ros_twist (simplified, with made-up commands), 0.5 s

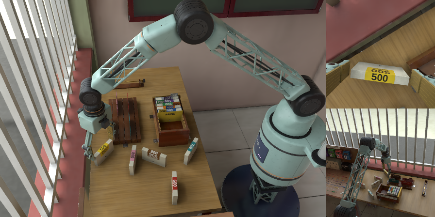R 940 -19 75, 0 0 -100, -63 -78 0, 133. Base. Camera 798 876 1156, -12 -71 -69, -99 14 2

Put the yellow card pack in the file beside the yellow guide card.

twist: {linear: {x: 0.000, y: 0.000, z: 0.000}, angular: {x: 0.00, y: 0.00, z: 0.00}}
gripper: {position: 0.119}
cmd_vel: {linear: {x: 0.000, y: 0.000}, angular: {z: 0.000}}
